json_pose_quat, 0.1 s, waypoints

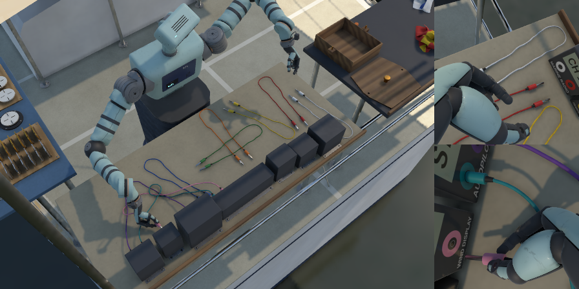R 598 -466 42, 71 54 -46, -1 -64 -77, 3, tips 13 28 105, 13 50 105, 6 37 54. L 438 417 221, 56 -66 -50, -18 -68 71, 18, tips 13 -18 104, 13 -61 105, 5 -36 62. Base. Camera 1289 -608 1628, -45 31 -84, 61 79 -3
{"right": {"position": [0.598, -0.466, 0.042], "rotation": [0.390, -0.837, 0.165, -0.346], "gripper": 0.003, "thumb": [0.013, 0.028, 0.105], "index": [0.013, 0.050, 0.105], "middle": [0.006, 0.037, 0.054]}, "left": {"position": [0.438, 0.417, 0.221], "rotation": [0.396, 0.865, 0.038, 0.306], "gripper": 0.018, "thumb": [0.013, -0.018, 0.104], "index": [0.013, -0.061, 0.105], "middle": [0.005, -0.036, 0.062]}, "base": [0.000, 0.000, 0.000]}

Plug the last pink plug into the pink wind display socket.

{"right": {"position": [0.599, -0.468, 0.043], "rotation": [0.387, -0.839, 0.162, -0.347], "gripper": 0.000, "thumb": [0.014, 0.033, 0.103], "index": [0.014, 0.044, 0.104], "middle": [0.006, 0.037, 0.055]}, "left": {"position": [0.438, 0.416, 0.221], "rotation": [0.397, 0.864, 0.039, 0.307], "index": [0.013, -0.062, 0.105], "middle": [0.005, -0.036, 0.063]}}
